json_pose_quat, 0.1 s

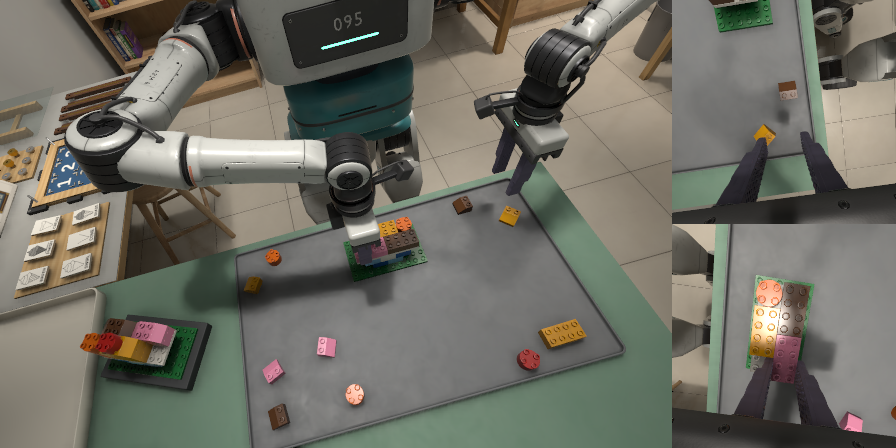R 398 -66 854, 0 0 -100, 100 1 0, 30. L 339 246 882, 0 0 -100, -100 -1 0, 47. Base. Camera 718 -97 1470, -54 -1 -84, 21 97 -15
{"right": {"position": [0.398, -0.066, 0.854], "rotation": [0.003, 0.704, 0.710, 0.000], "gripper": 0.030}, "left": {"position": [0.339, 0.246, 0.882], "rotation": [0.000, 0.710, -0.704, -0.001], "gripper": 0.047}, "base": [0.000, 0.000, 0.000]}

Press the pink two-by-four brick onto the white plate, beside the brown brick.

{"right": {"position": [0.398, -0.066, 0.853], "rotation": [0.003, 0.704, 0.710, -0.002], "gripper": 0.044}, "left": {"position": [0.340, 0.246, 0.882], "rotation": [0.000, 0.711, -0.704, 0.000]}}
